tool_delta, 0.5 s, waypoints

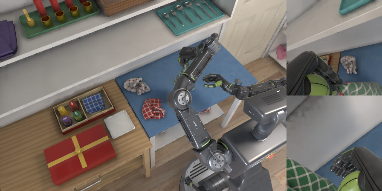R 337 1182 852, -97 24 3, 4 1 100, 35, tips 15 22 124, 21 71 125, 4 72 125, -13 72 122, -28 74 110. L 194 991 853, -6 100 4, 86 7 -51, 0, tips 14 -40 125, 23 -51 126, 4 -50 126, -13 -47 121, -27 -49 109. Base. Camera 2206, -3 84 54, 100 4 0

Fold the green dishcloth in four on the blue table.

R509495510494499501499t500500500i500500500m500501500r500500500l500500500 L498494500500498468500t502484495i498510496m500504498r500500500l500500500 B500500500
